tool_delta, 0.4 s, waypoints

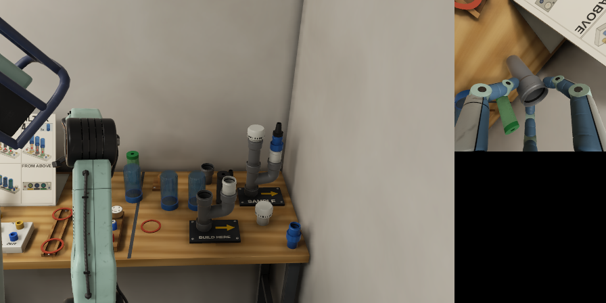R -435 773 1232, -17 82 55, -22 -57 79, 45, tips 0 -29 146, 28 16 146, -26 14 146. Base. Camera 896, 2 50 87, 100 -4 0

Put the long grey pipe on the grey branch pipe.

R457473433502490512486t500512496i484490494m514492495 B500500500
